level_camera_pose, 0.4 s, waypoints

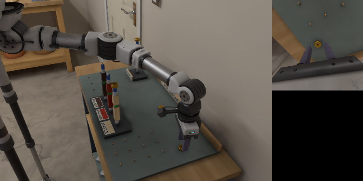R 167 635 568, 0 100 0, -11 0 99, 42. Base. Camera 685, 0 58 81, 100 0 0
R542659392500600500489500599042 B500500500

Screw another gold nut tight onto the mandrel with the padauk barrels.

R542664392 B501501500
